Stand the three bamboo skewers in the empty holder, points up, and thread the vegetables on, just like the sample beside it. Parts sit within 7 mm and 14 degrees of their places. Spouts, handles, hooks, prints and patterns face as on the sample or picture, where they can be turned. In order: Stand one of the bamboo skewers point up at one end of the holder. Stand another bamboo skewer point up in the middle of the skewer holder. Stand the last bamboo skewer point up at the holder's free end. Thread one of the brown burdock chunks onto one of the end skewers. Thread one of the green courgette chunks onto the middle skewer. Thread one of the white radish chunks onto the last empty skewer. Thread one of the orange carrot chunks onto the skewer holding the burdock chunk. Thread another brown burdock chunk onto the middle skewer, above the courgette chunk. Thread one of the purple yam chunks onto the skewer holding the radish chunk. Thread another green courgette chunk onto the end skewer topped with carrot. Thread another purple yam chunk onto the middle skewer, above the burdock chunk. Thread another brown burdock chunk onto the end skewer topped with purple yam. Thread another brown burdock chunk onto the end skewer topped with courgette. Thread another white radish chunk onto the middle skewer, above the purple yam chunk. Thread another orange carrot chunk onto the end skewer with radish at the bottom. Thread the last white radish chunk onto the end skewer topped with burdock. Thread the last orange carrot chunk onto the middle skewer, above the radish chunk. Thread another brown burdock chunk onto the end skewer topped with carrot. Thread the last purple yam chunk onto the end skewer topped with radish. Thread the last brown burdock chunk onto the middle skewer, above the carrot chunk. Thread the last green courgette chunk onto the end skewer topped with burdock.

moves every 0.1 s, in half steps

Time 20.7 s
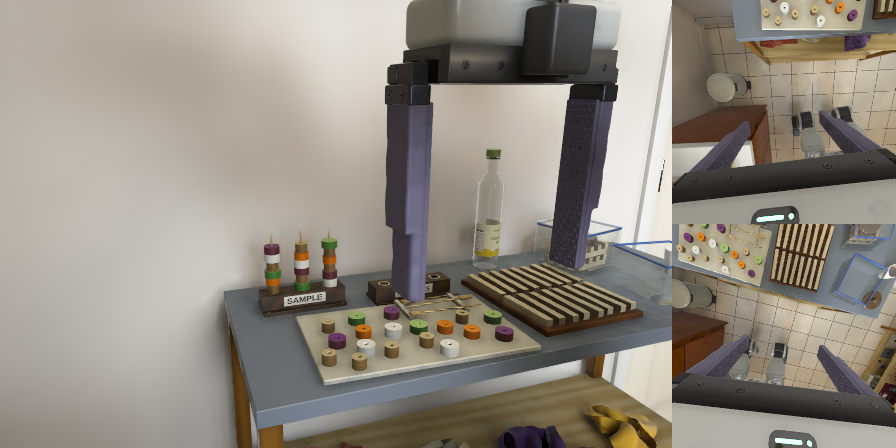C515 R609513382500600500591500541128e683458375 L528531329500600500591500541128e500450260

hold
B505500494
B516500481
B530499463
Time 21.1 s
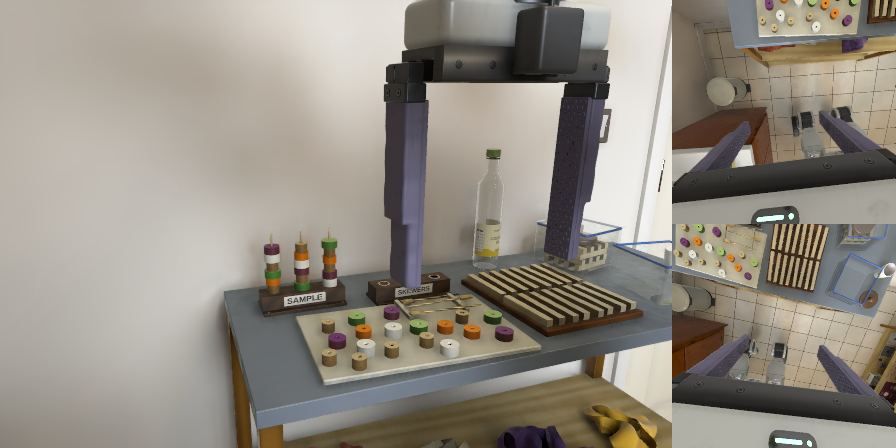C515 R611513386500600500593500537128e684458376 L529530336500600501593500537128e499450266

L500502506 B543498448
R502502504 B550497439
B551497439
R502500500 B545498445
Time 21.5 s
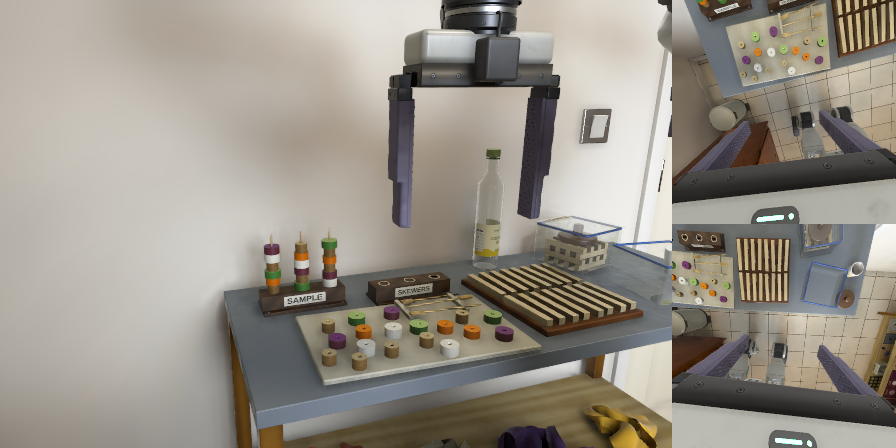C515 R625513407500600500598500520128e695458383 L535531373500600500598500520128e493450306

B535499457
B521499474
hold
R498498496
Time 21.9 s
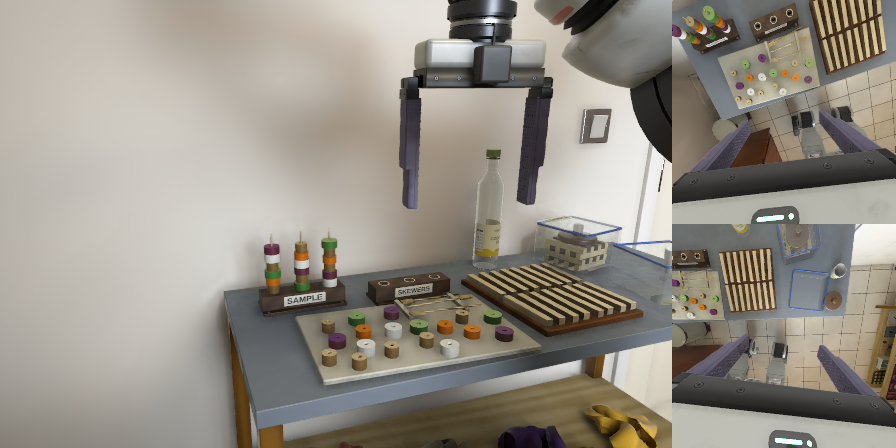C515 R631513414500600500599500514128e700458387 L539531386500600500599500514128e493450328

L498498496
hold
hold
hold
hold
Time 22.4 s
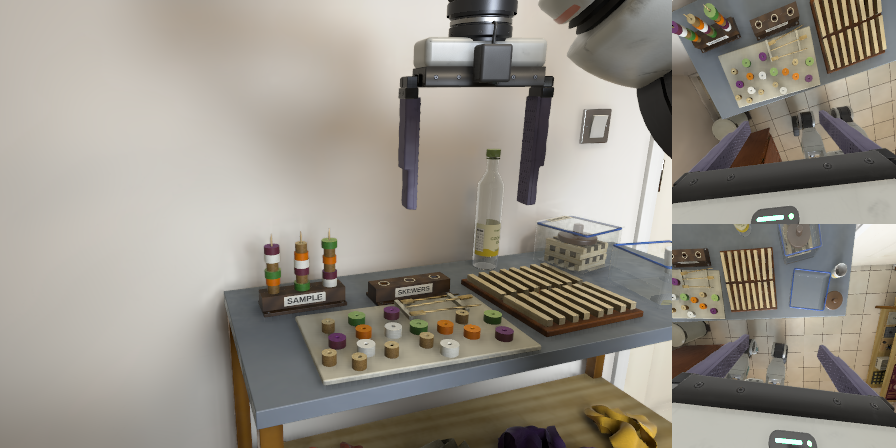C515 R631513413500600500599500514128e700458386 L538530385500600500599500514128e493450326

hold
L498500500
L492496502500498498500
L484494502502496496500
L478492502504494496500e490506476
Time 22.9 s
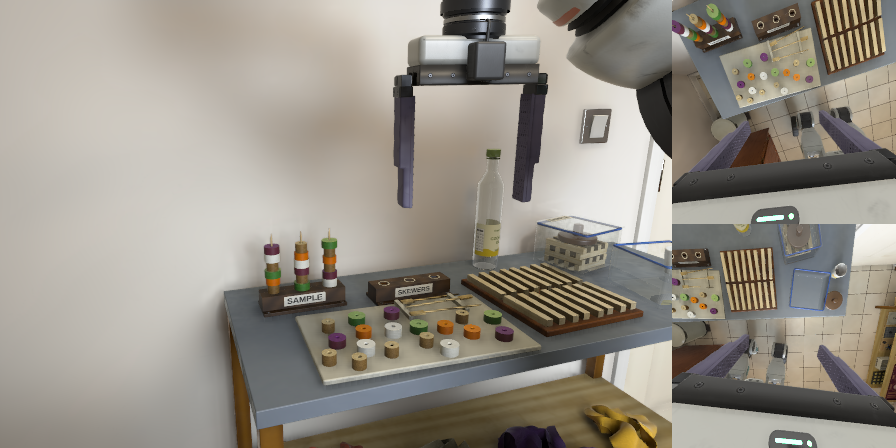C515 R631513414500600500599500514128e700458386 L537530385502600501599498515128e491452325

L472490502504492494500e490506472
L468488504504490492500e486512468
L462490502504488490500e482518464
L460490500504488490500e480524460
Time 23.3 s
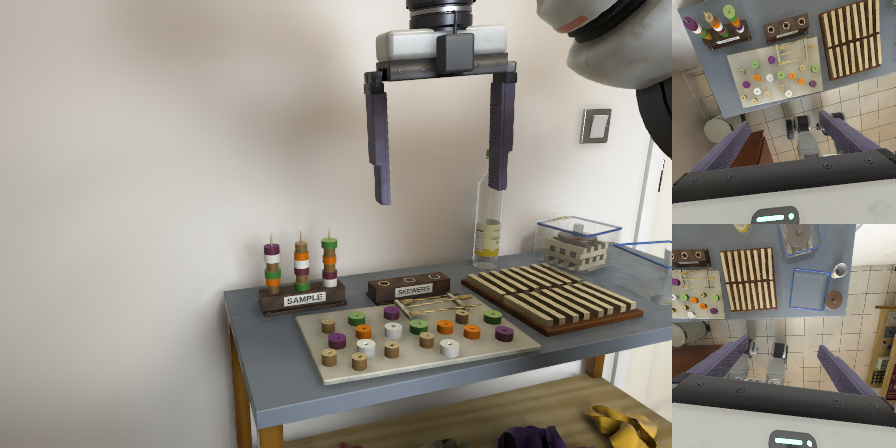C515 R631513414500600500599500514128e700458386 L530528386507600504597492522128e488454318

L458490500506488488500e478530458
L456492498506488484500e476538456
L456494496506490480500e476544456
L460500496506492478500e478550458
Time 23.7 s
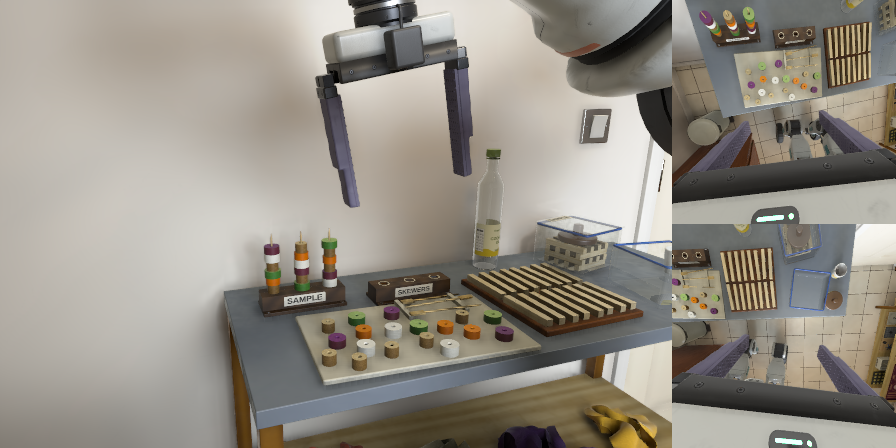C515 R631513414500600500599500514128e700458386 L520526386520598510593478530128e483463308

L466506498508492478500e478558462
L474512498508494476500e478566468
L482516500508498472500e480572476
L492522504508502470500e484574486
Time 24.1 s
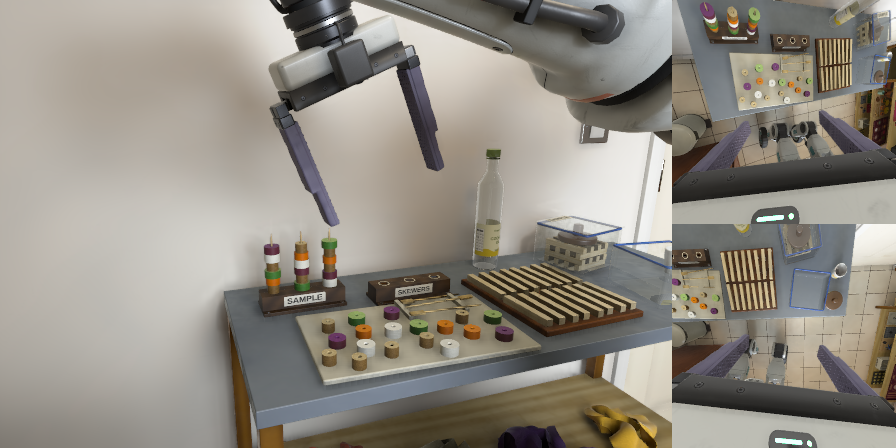C515 R631513413500600500599500514128e700458386 L514528385538591516585459531128e478478301

L504526508508506470500e486580498
L516528514508512468500e488584514
L530528520508516468500e490588526
L546530524508520470500e496586538
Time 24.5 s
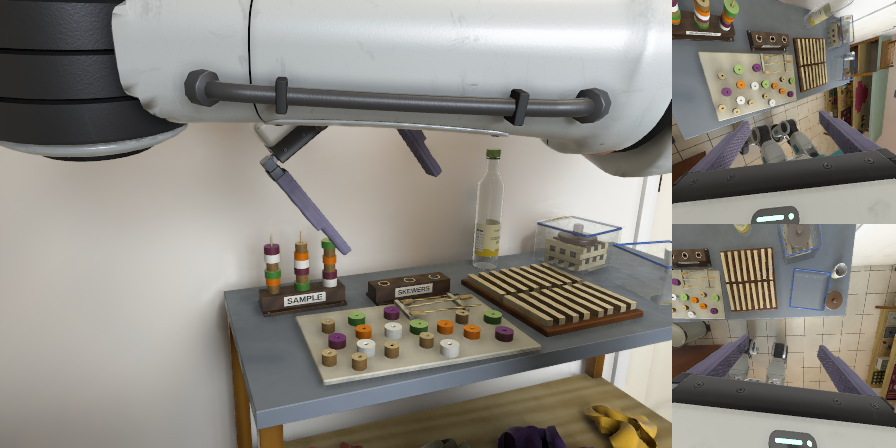C515 R631513413500600500599500514128e700457386 L518534388560578517575437522128e475496303

L560524530510526472500e502578552
L574518536512530474500e508572570
L584514536512534476500e514560580
L592510534512538480500e520546590
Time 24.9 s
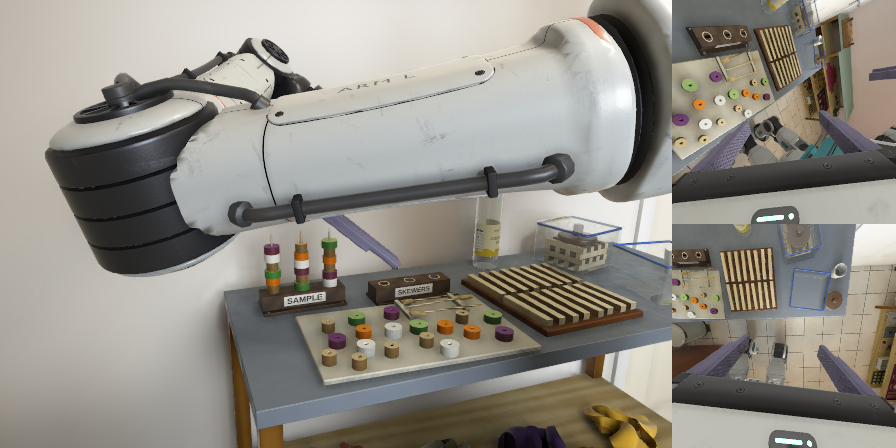C515 R631513414500600500599500514128e700458386 L533538395578562507563422501128e477512317

L598504532512542484500e524528596
L604498530512544488500e530514602
L604494524512544494500e536502602
L598492516514544500500e542488602
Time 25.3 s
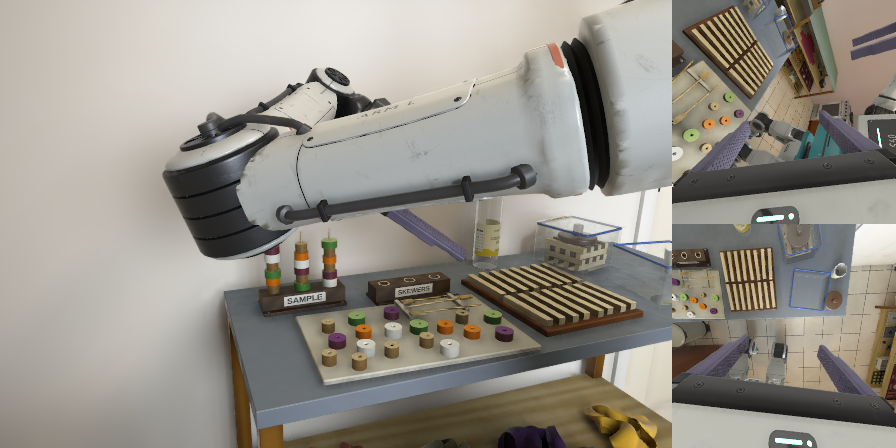C515 R631513414500600500599500514128e700458386 L556538401582555485551418474128e484516340

L588494512514544506500e546472598
L574500508512542514500e548454592
L556506508510538520500e548444580
L532512510508532528500e548440568
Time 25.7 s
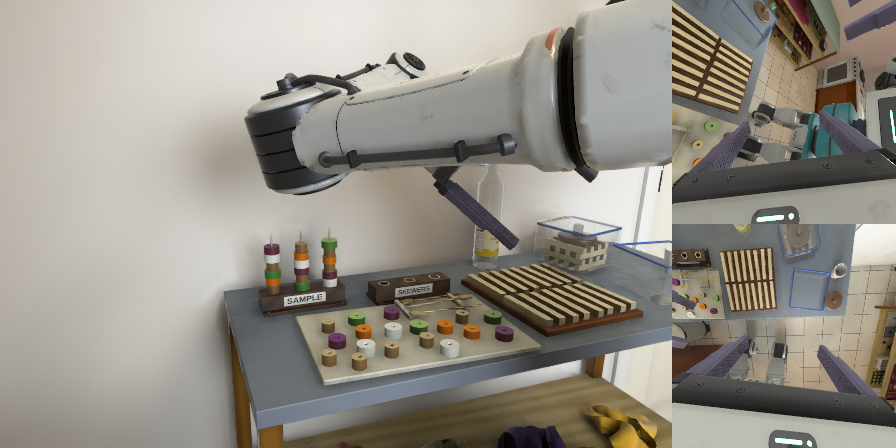C515 R631513414500600500599500514128e700458386 L572538403568564465546425452128e495507360

L510514514508526534500e546434556
Re500500500 L490514518510522538500e544428544
L470510522510518542500e542426536
L456504526508512544500e540428526
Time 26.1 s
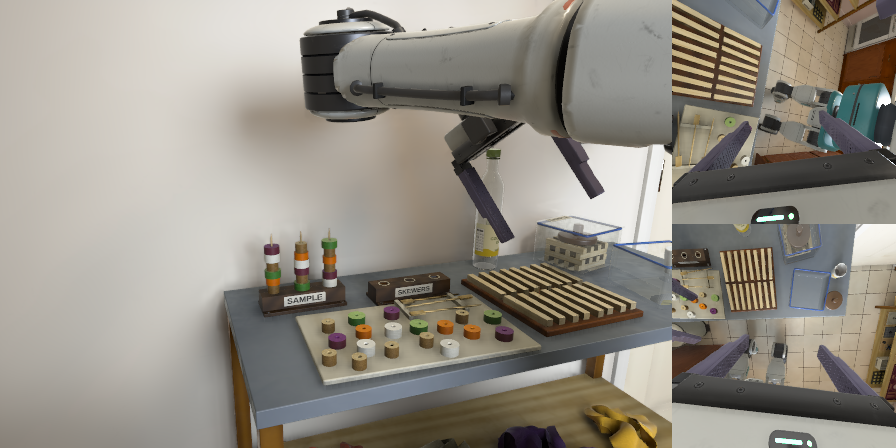C515 R631513414500600500599500514128e700458386 L571541407540582460554443438128e505492370

L446496528508508544500e538430518
L440488530508506542500e536434512
L438478530508502540500e534436506
L438472528510500538500e530440502
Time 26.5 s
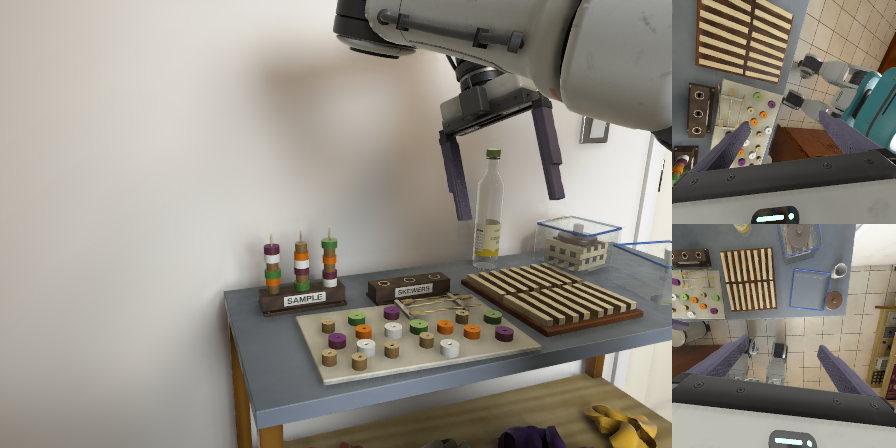C515 R631513414500600500599500514128e700458386 L558538413511593464566466433128e513478373

L440468524510500536500e528446498
L444464520508500532500e526452496
L450462516506498528500e524460496
L456464514506496524500e522464496
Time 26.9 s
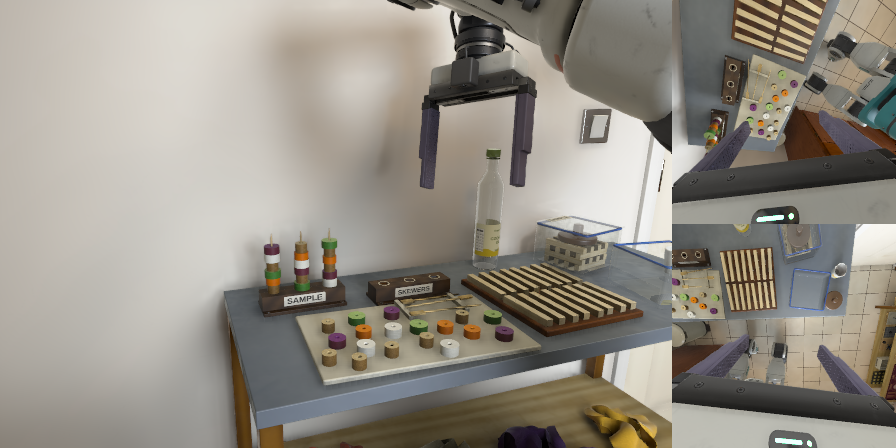C515 R631513414500600500599500514128e700458386 L546531418489595470572487432128e519467372

L464468512506496520500e518470496
L472474508504498516500e514478496
L480482506502500512500e510486496
L488488504502500508500e506492498
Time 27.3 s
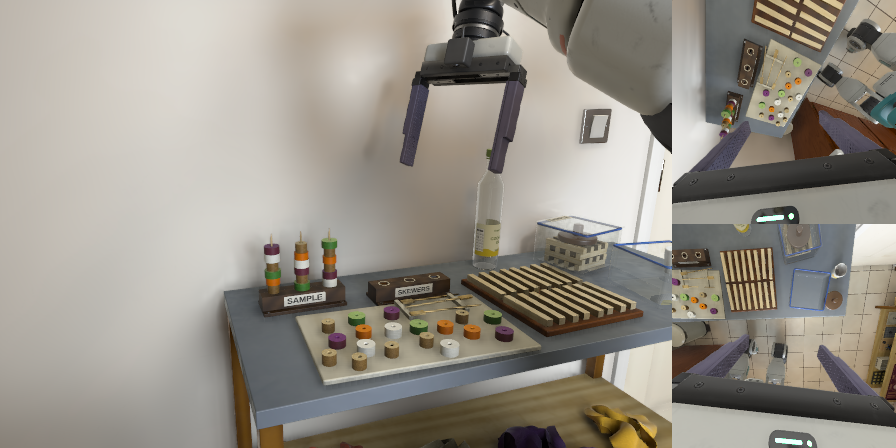C515 R631513414500600500599500514128e700458386 L540525420478594473574499433128e522462371

L494494502e502496498
Le502498500
hold
hold
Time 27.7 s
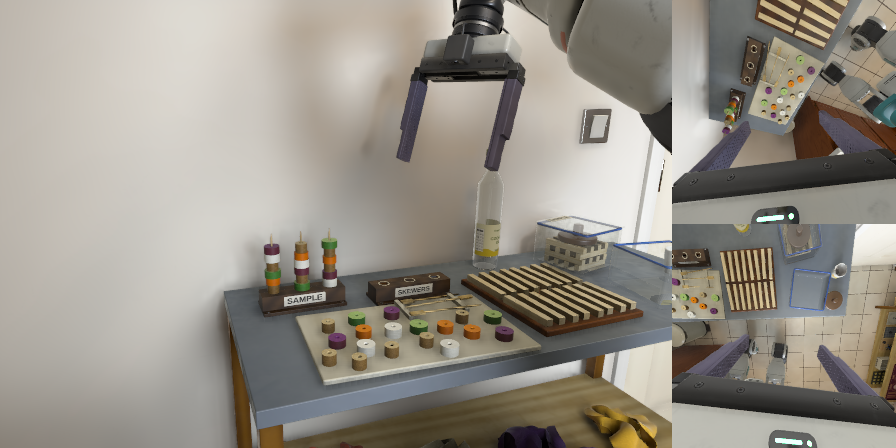C515 R631513414500600500599500514128e700458386 L539524421476593473575500433128e522462371

L500512504500502500460
L500530508498506502460
L500556516496512504460
L500576524494516504500
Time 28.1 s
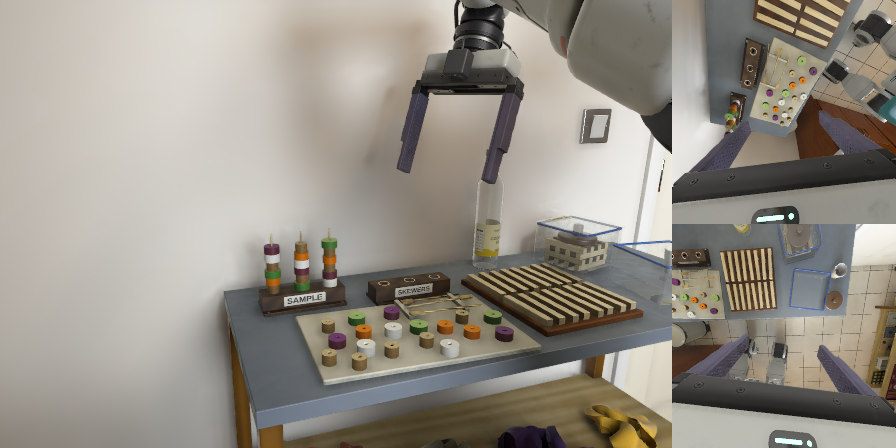C515 R631513413500600500599500514128e700458386 L539530422473593473571500430128e523465373

L502594530494520506500e528546530
L500602532496522508460e534550532
L500604532496524508460e536556532
L500602532496524506460e540560532
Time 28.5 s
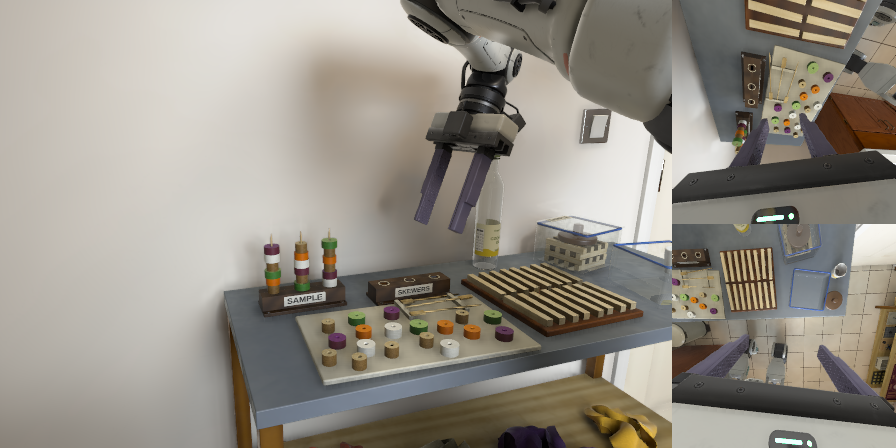C515 R631513414500600500599500514128e700458386 L539552429464590473559500420048e531477381

L500596532496522506468
L500586528496520506500
L500562520498514506500
L500538512500508504500
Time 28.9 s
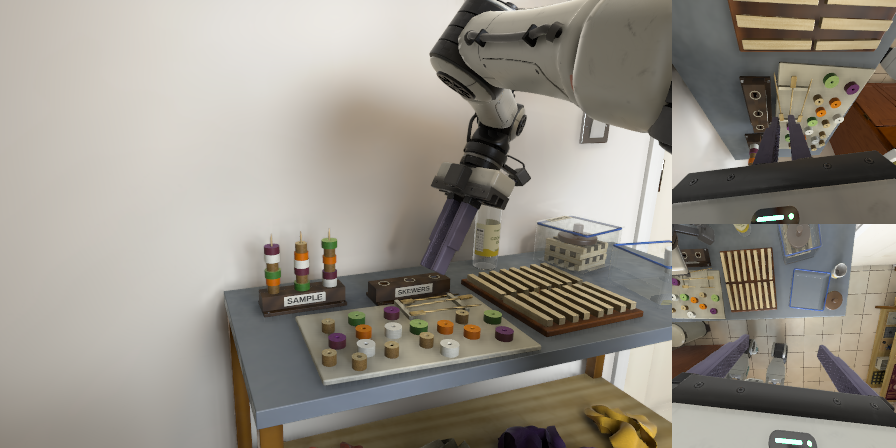C515 R631513414500600500599500514128e700458386 L539570435457587476548499412016e540490385

L500516506502504502500
L500504502502502500500
hold
hold
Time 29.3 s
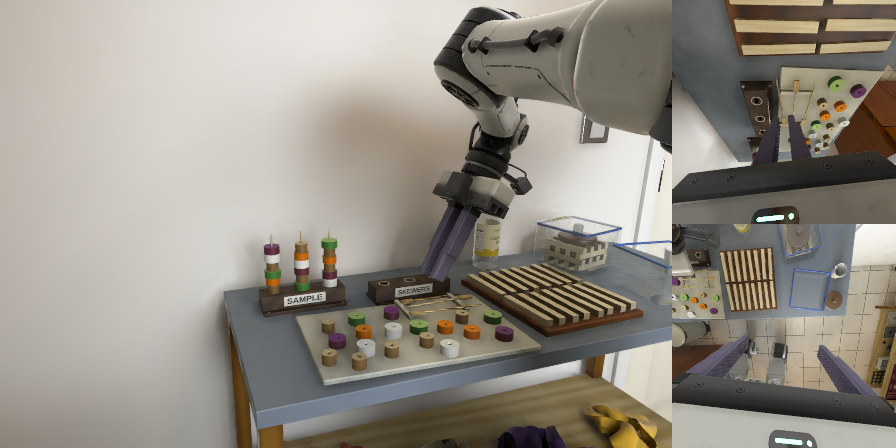C515 R631513414500600500599500514128e700458386 L539572435456587477546500411016e540491385

L500508502
L500520502
L500534502
L500540502
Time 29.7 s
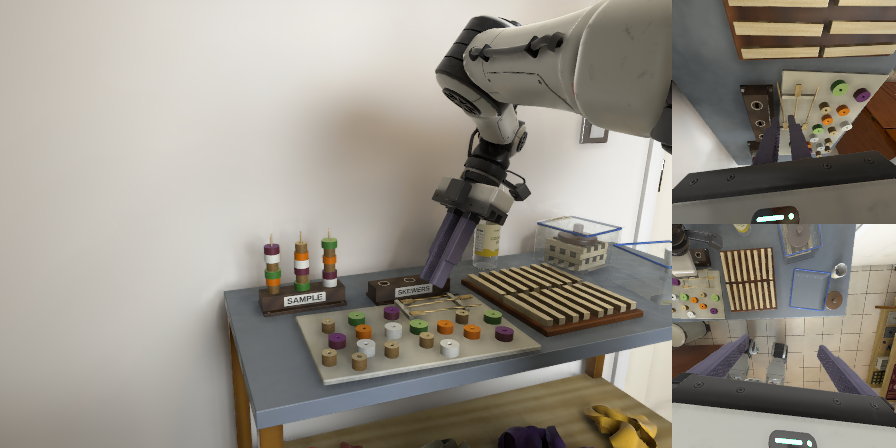C515 R631513414500600500599500514128e700458386 L539576436456587477546500411016e541494385

L498532502
L500520500
L500510500
L500504500
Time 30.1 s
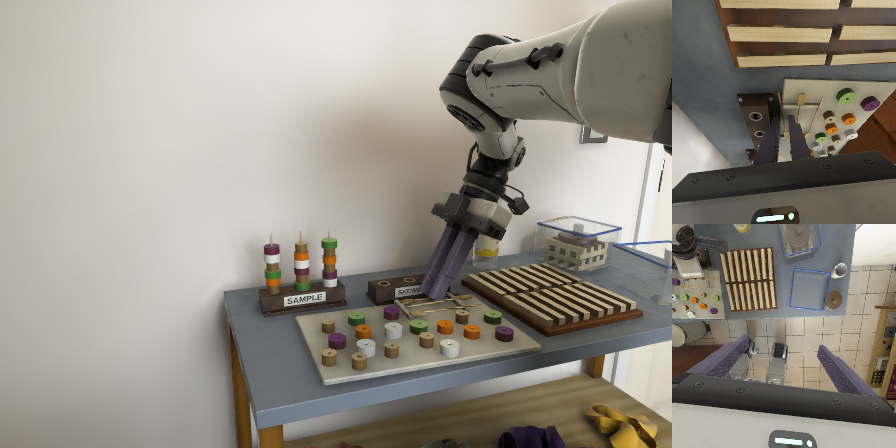C515 R631513414500600500599500514128e700458386 L539581436456587477546500411016e542498386

hold
hold
L500500500500500500484
hold
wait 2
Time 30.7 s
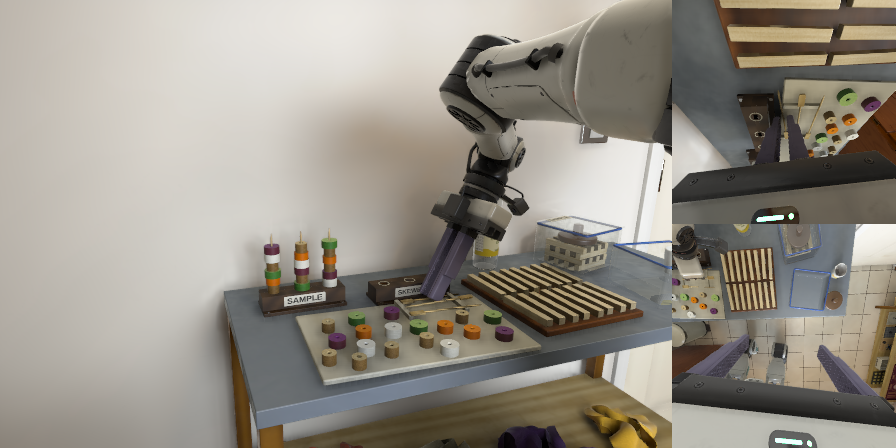C515 R631513414500600500599500514128e700458386 L539581436456587477546500411003e542498386

hold
hold
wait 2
L500486500
L500474500
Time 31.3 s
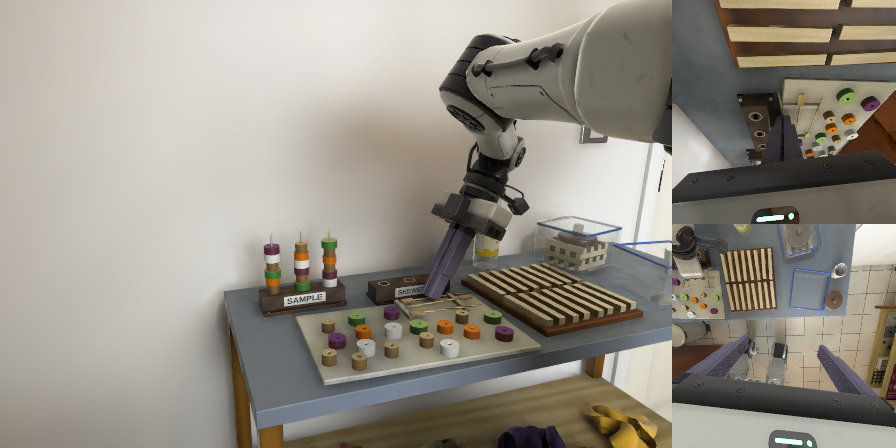C515 R631513414500600500599500514128e700458386 L539580436456587477546500411002e542497386

L498470500502496496500
L496476500504492492500
L492480502508486484500
L490486502512480480500
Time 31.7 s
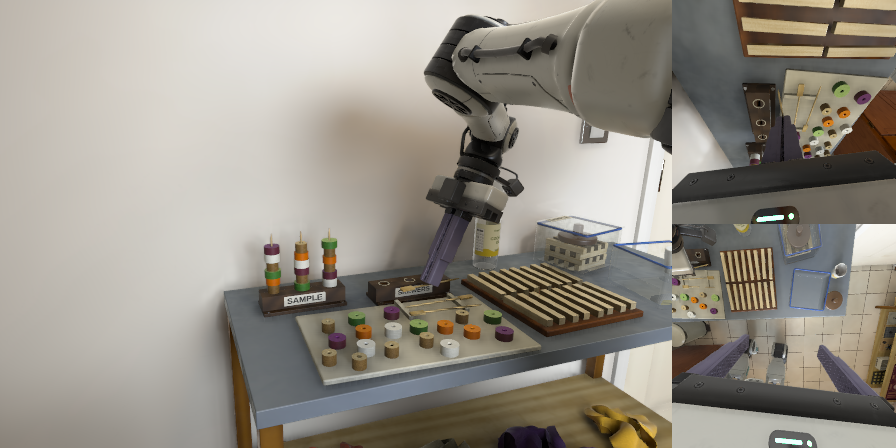C515 R631513414500600500599500514128e700458386 L538575436463590478551500414002e536492384

L488488504516476478500
L490490502518476476500
L490490502518476476500
L490490502518474478500e434480464
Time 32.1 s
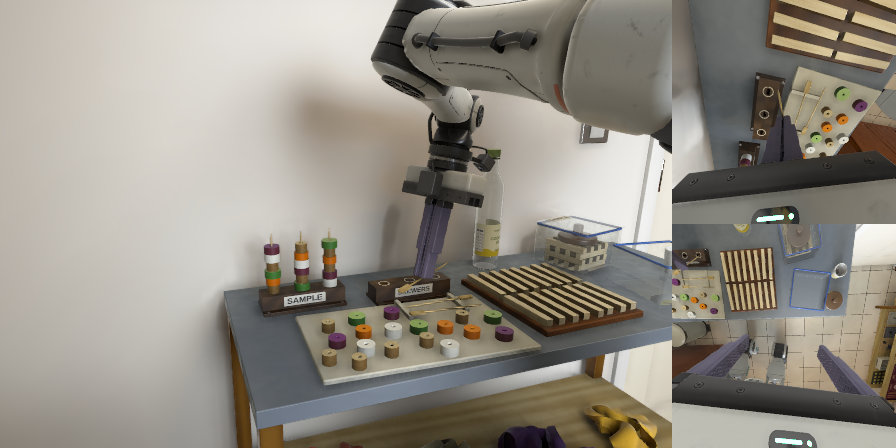C515 R631513414500600500599500514128e700458386 L536572437482597485566500424002e521488379

L490490504520474480500
L488490504522476480500
L488490502522476480500
L488490502522476482500
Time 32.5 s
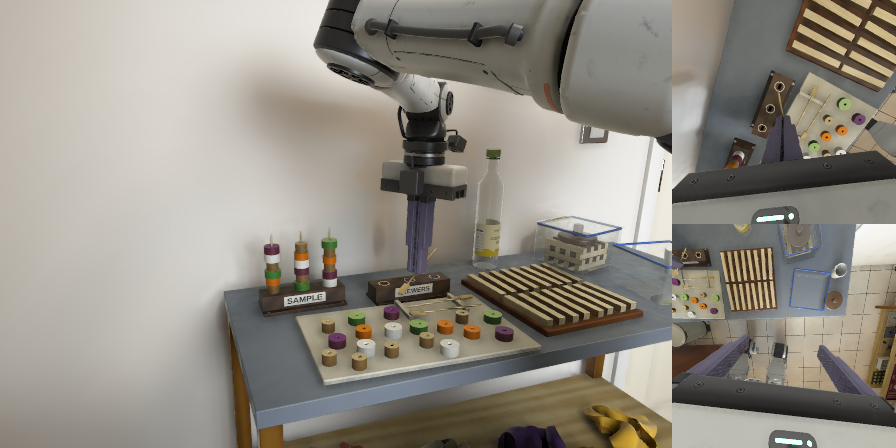C515 R631513414500600500599500514128e700458386 L533570437499600499579500438002e507485370

L490490502524476484500
L490490504526476484500
L488490502526476486500
L488492502526474486500e458496450
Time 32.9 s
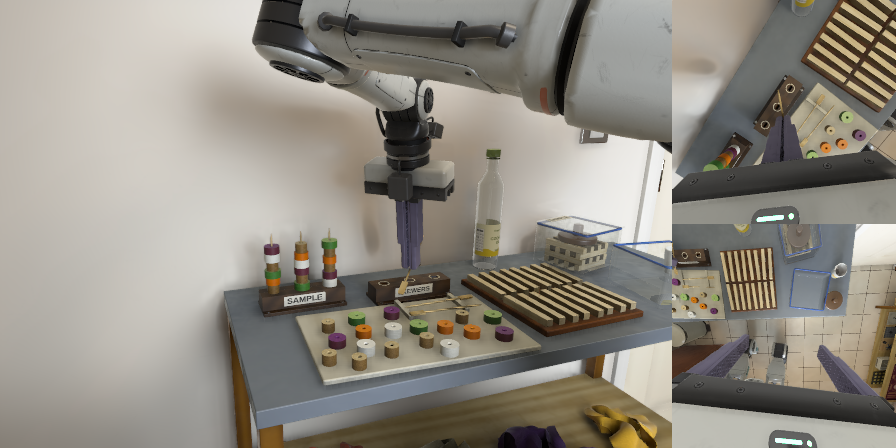C515 R631513414500600500599500514128e700458386 L531568438509598519589500454002e494485359

L488492504526474488500
L488490504526476490500
L488490502528476492500
L488490502528476492500
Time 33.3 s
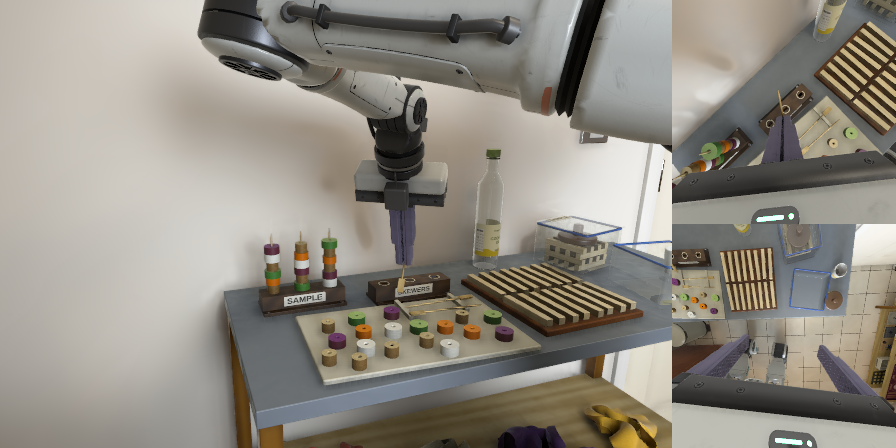C515 R631513414500600500599500514128e700458386 L528566439511591540596501472002e486485348

L490490502528476494500
L490492504528474496500
L490490504528474496500
L488490502530476498500
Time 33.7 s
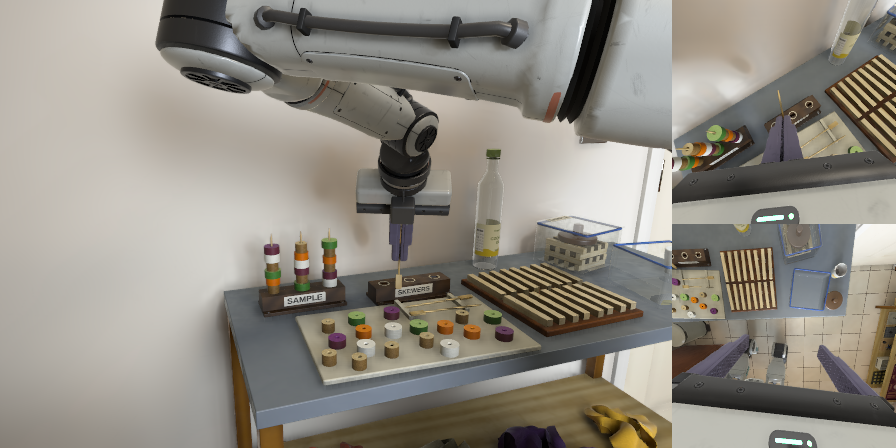C515 R631513414500600500599500514128e700458386 L526564439505580560600500490002e482488340

L486490502530476500500
L488490504530474500500
L488490506530474502500
L488488506530474504500
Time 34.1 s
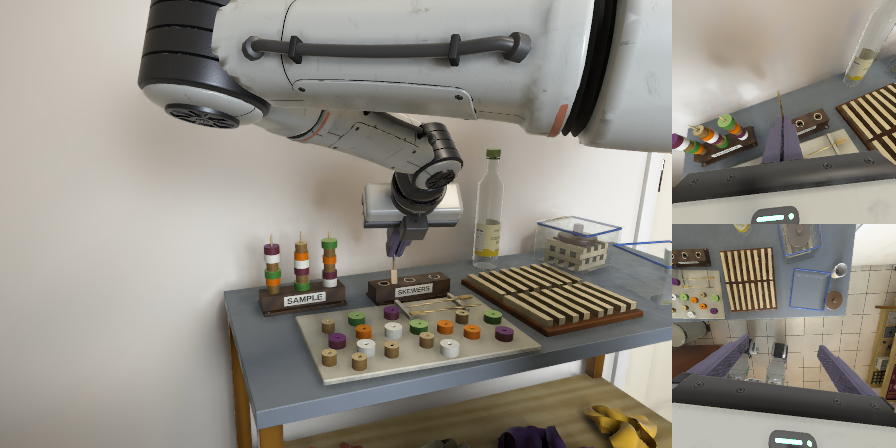C515 R631513414500600500599500514128e700458386 L524562440493565576600501509002e480494337

L488488504530476504500
L488490504528476506500
L492494504524478506500
L494500504520484506500e514518530
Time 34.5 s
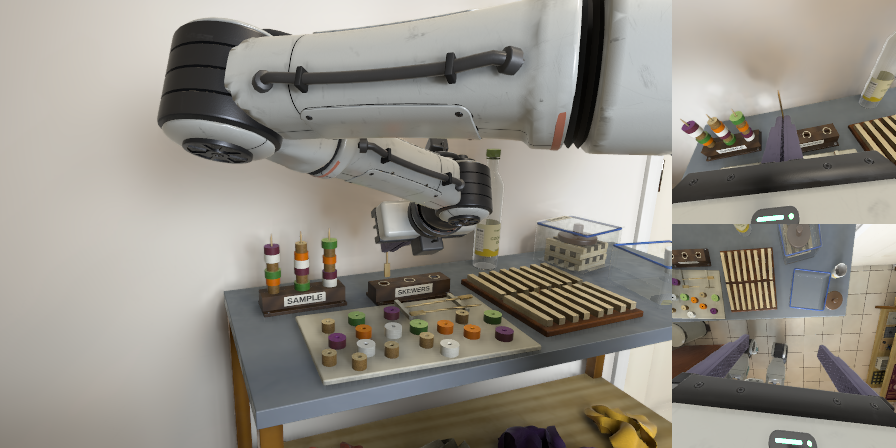C515 R631513414500600500599500514128e700458386 L521560441476548585596500527002e482500341

L496508502512490504500
L496514500506496502500
hold
L500504500
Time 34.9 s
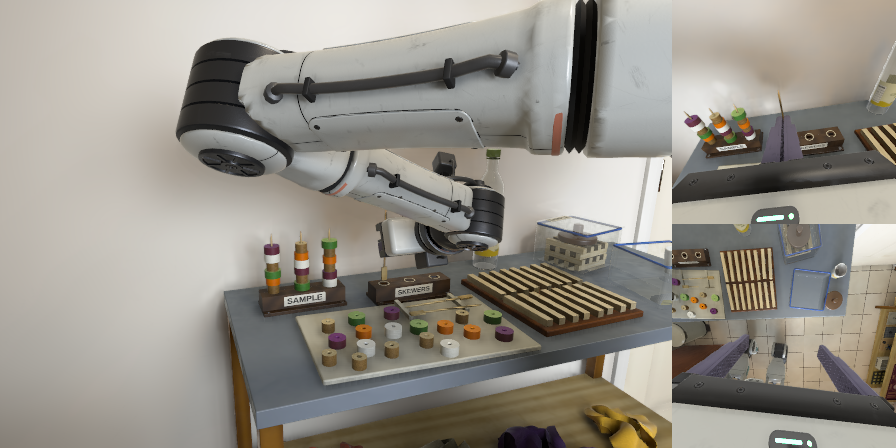C515 R631513414500600500599500514128e700458386 L521562441472542586595500531002e483502344

hold
hold
L500502500
L500506500500498500500
L500512502
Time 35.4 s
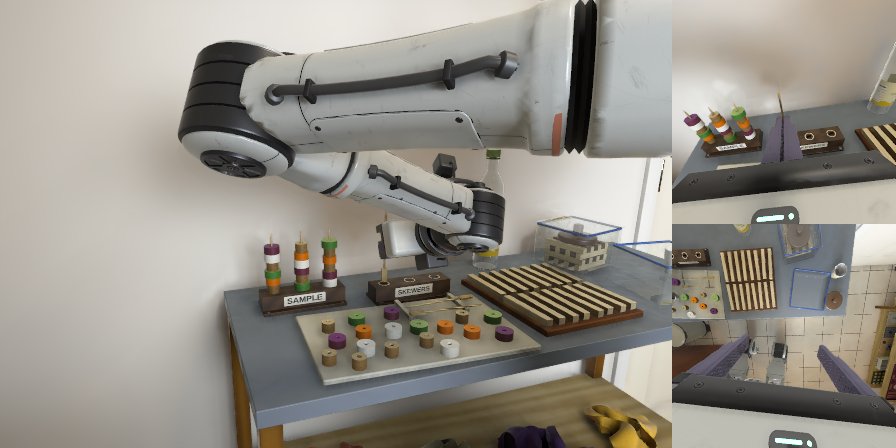C515 R631513414500600500599500514128e700458386 L521563441471542586595500532002e484503344

L500512502500500500500
L500512500
L500512500
L500512500
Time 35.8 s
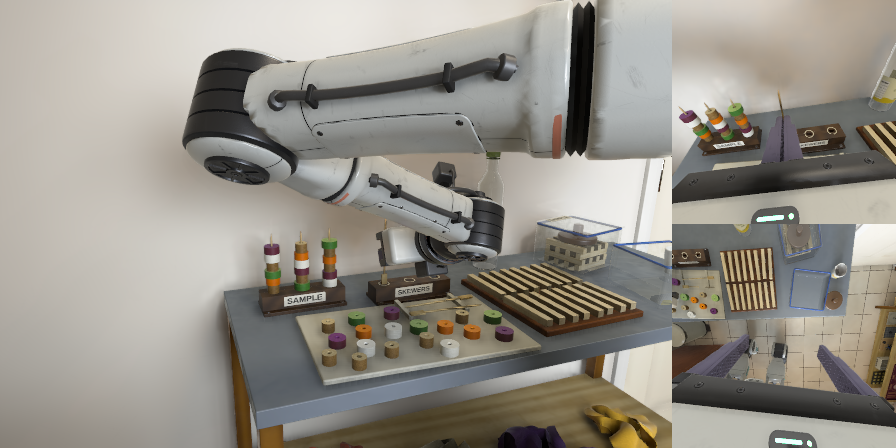C515 R631513414500600500599500514128e700458386 L521565441471542586595500531002e484504345

L500512500
L500512500
L500510500
L500510500
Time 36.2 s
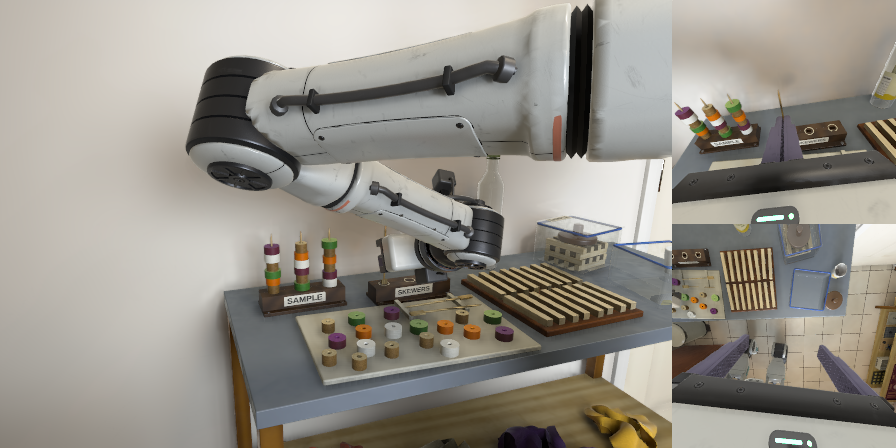C515 R631513414500600500599500514128e700458386 L521568441471542586595500531002e485505345

L500512500
L500512500
L500510500
hold
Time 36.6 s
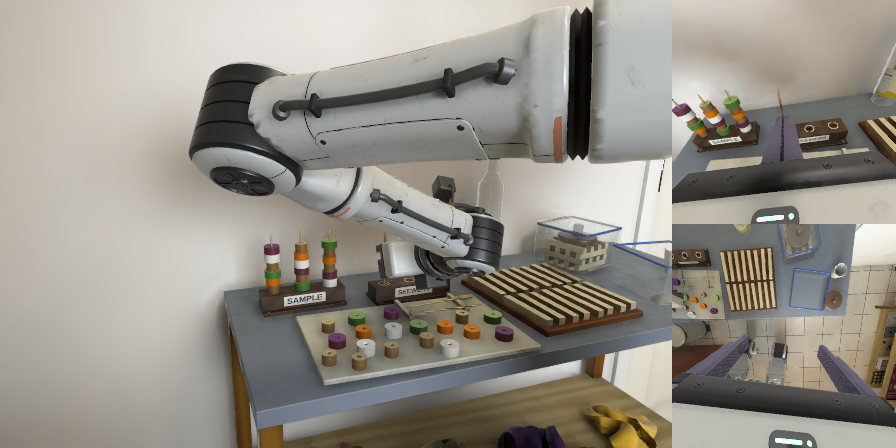C515 R631513413500600500599500514128e700458386 L521570441471541586595500532002e485507346

hold
L500504500498500500514
hold
hold
hold
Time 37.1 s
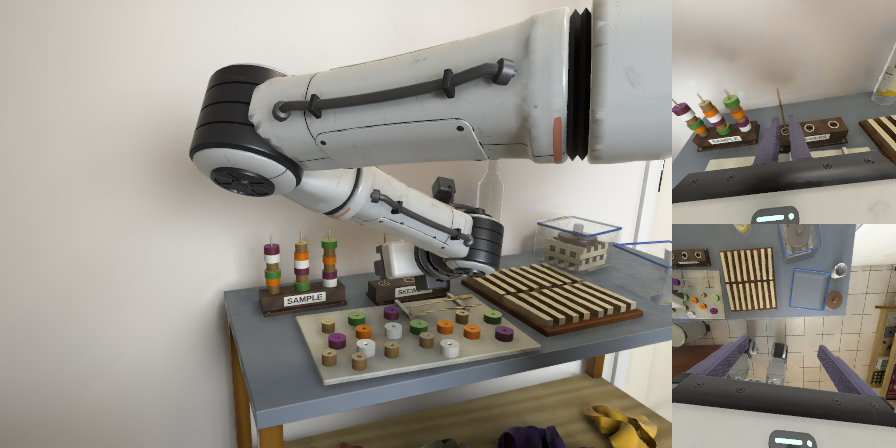C515 R631513414500600500599500514128e700458386 L521570441471542586595501532016e485507346

L502500498
L504496490
L506492480
L508490476498496498500e498492498
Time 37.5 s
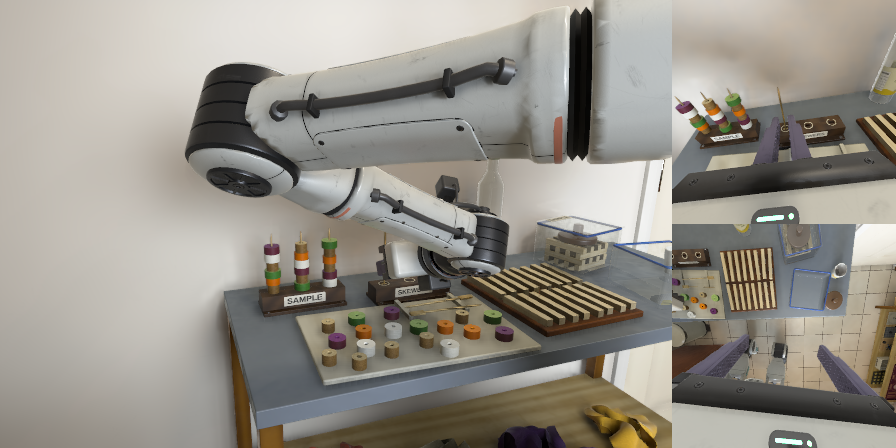C515 R631513414500600500599500514128e700458386 L522569438471542586595500532016e484507345

L510492476492492496500e504486510
L510496484486486494500e512492522
L508500490480480492500e520492534
L508502494478476490500
